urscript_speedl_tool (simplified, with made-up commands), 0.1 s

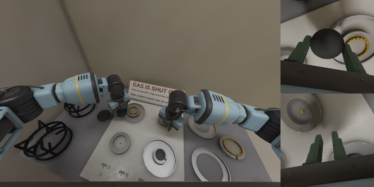R 146 490 251, 0 100 1, 68 1 -73, 20. L -113 475 341, 0 100 0, 76 0 65, 64. Base. Head 0 44. Camera 553, 0 69 73, 100 0 0

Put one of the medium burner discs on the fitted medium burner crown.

right: speedl(in_tool([0.081, 0.262, 0.018, 0.03, 0.01, 0.49]), a=5)
right: rq_move(208)
left: speedl(in_tool([-0.026, 0.185, -0.029, 0.00, 0.00, 0.00]), a=5)
left: rq_move(139)
set_base([0.000, 0.000, 0.00])
set_head([0.00, 0.00])
